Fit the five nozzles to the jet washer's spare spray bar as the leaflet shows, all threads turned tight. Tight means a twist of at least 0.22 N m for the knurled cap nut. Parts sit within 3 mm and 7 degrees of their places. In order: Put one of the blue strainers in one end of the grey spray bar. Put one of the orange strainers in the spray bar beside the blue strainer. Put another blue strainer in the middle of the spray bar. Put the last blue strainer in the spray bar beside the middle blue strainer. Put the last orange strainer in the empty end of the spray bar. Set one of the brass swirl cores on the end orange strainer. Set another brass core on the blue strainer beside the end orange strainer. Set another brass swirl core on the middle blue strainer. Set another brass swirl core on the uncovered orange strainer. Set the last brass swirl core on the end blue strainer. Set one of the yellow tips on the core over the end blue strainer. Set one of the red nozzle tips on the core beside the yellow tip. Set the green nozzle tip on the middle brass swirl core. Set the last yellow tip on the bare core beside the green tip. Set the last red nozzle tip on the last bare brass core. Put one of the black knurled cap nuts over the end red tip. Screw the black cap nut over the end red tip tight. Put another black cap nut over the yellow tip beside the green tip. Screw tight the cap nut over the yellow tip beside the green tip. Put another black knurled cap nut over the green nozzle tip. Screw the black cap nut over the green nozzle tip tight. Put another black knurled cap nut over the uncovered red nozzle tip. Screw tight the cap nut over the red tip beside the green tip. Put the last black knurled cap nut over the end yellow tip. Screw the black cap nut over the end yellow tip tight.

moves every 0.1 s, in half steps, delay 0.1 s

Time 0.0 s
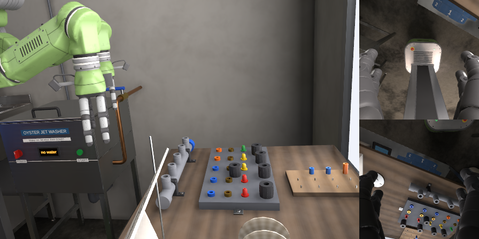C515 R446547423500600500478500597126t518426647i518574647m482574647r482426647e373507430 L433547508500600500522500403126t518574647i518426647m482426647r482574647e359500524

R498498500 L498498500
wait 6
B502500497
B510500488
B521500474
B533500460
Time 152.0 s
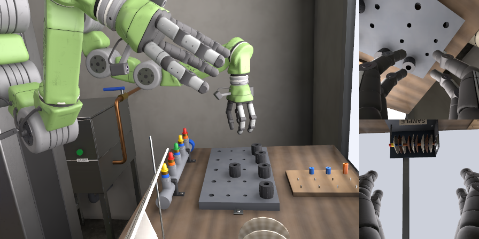C515 R511508357580557483521500598126t518426647i518574647m482574647r482426647e427534399 L550578491498600500481499598041t518529647i518472647m482472647r482528647e478522507

L539538489499552496500
L517532495499542496500
L506522500499530496500
L501512502499516498500
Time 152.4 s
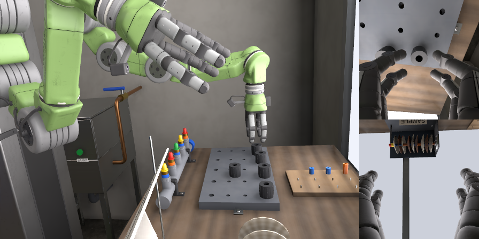C515 R511508357580557483521500598126t518426647i518574647m482574647r482426647e427534399 L558585488499600500515500599041t518529647i518472647m482472647r482528647e482520506

hold
hold
hold
L496512501t500496500i500503500m500504500r500497500
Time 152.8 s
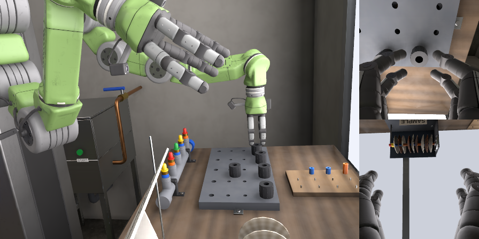C515 R511508357580557483521500598126t518426647i518574647m482574647r482426647e427534399 L558586488500600500519500598041t518529647i518472647m482472647r482528647e483520506

L496524501t500491500i500509500m500509500r500491500
L496528501t500487500i500513500m500513500r500487500
L498522501t500488500i500513500m500513500r500487500
L498516501t500494498i500508497m500509497r500492497
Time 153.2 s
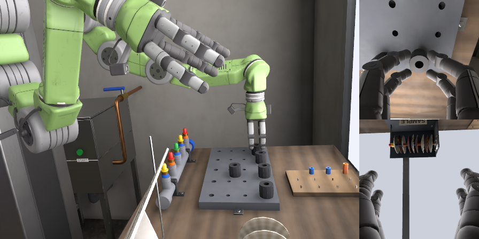C515 R511508357580557483521500598126t518426647i518574647m482574647r482426647e427534399 L558591488500600500519500598016t518516647i518483647m482483647r482517647e483521506

L496510501t500498500i500502500m500502500r500498500
Lt500497499i500504499m500504499r500496499
Lt500491497i500512496m500512496r500488496
Lt500485494i500521491m500521491r500479491
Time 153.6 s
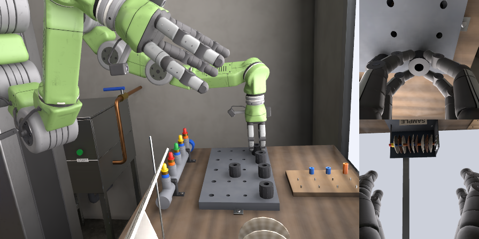C515 R511508357580557483521500598126t518426647i518574647m482574647r482426647e427534399 L558593488500600500519500598010t519513646i518487646m482487646r482514646e483521506

Lt500485493i500522490m500522490r500478490
Lt499487494i500518491m500519491r500481491
Lt499490496i500516493m500516493r500484493
Lt499491496i500514494m500514494r500486494
Lt499492497i500513495m500513495r500487495
Li500512495m500512495
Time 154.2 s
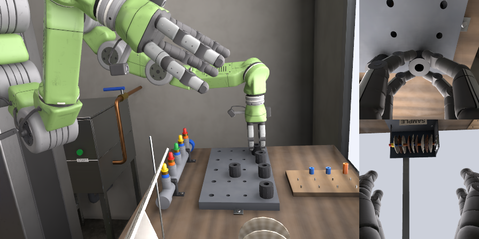C515 R511508357580557483521500598126t518426647i518574647m482574647r482426647e427534399 L558593488500600500519500598008t519512646i518488646m482488646r482513646e483522506

Lt499492497i500511495r500488495
Lt499493497i500511496m500511496r500489496
Li500510496m500510496
L498496501r500490496
L498490501t500494497
L499476503
L497464503500498500500
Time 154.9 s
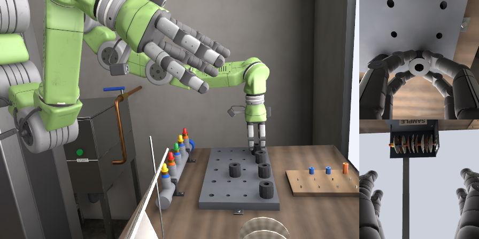C515 R511508357580557483521500598126t518426647i518574647m482574647r482426647e427534399 L558592488500600500519500598009t519512646i518488646m482487646r482513646e483521506

L491452504500480500500t499492497i500511495m500511495r500488495
L481444505500456500500i500512495m500513495r500487495
L458438514500434500500t499491497
L434438524500420500500
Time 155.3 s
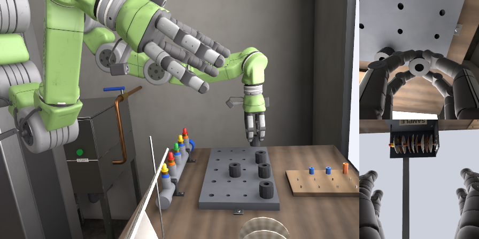C515 R511508357580557483521500598126t518426647i518574647m482574647r482426647e427534399 L555581489500600500498500600008t519512646i518488646m482488646r482513646e478523507

L412444532500414500500
L398454536501412502500t499492497m500512495r500488495
L390466537499410503500t499493497i500510496m500511496r500489496
L388474537499410503500m500510496r500490496
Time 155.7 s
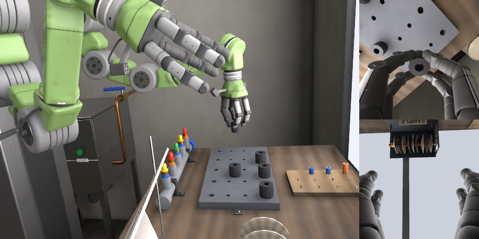C515 R511508357580557483521500598126t518426647i518574647m482574647r482426647e427534399 L536570496502600500440501580008t519512646i518488646m482487646r482513646e460530512

L388482537500412504500t500494497i500509496
L390488537501412504500m500509496
L398494536501410504500
L410498533500410504500t499493497i500510496m500511495r500489495
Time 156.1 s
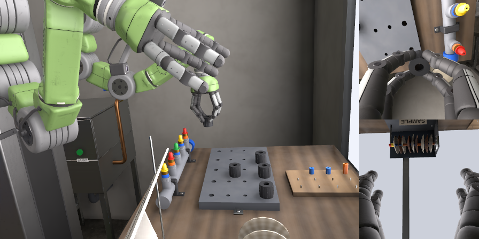C515 R511508357580557483521500598126t518426647i518574647m482574647r482426647e427534399 L513566503502600500404502527009t519512646i518488646m482487646r482513646e439533516

L427502527500412504500t499492497i500512495m500513495r500487495
L442504521501414502500t499491497i500513495
L463506515501430502500r500486494
L480506508501450502500
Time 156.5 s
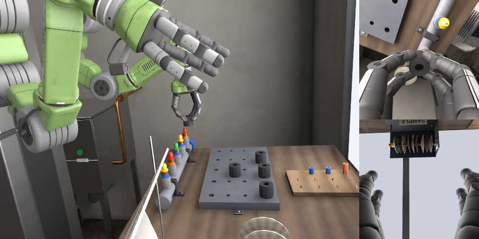C515 R511508357580557483521500598126t518426647i518574647m482574647r482426647e427534399 L499566508501600500406501465008t519512646i518488646m482487646r482513646e427533519

L491504504501472502500t499492496i500512495r500487495
L494500502t499493497i500511496m500511496r500489496
Li500510496
hold
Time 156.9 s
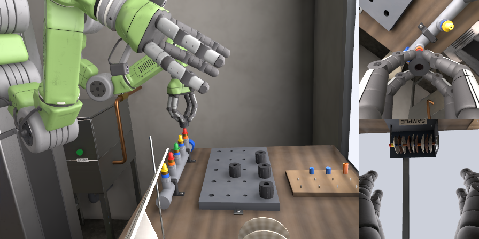C515 R511508357580557483521500598126t518426647i518574647m482574647r482426647e427534399 L497567509500600500414500449008t519512646i518488646m482487646r482513646e426532519

L498500501t500494497m500510496r500490496
L498504501
L498510501
L499516503t499493497i500511495m500512495r500488495e498508501
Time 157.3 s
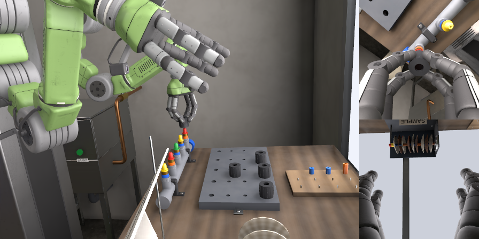C515 R511508357580557483521500598126t518426647i518574647m482574647r482426647e427534399 L497568509500600500414500449008t519512646i518488646m482487646r482513646e426533519

L499522503t499492497i500513495m500513495r500487495e494506500
L498530501
L498532501
L498528501
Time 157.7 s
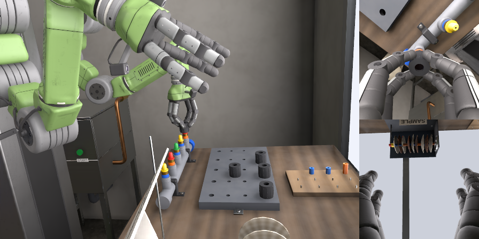C515 R511508357580557483521500598126t518426647i518574647m482574647r482426647e427534399 L497574509500600500414500450008t519512646i518488646m482488646r482513646e425536519

L498526501i500512495
L498520501
L499514503
L498506501
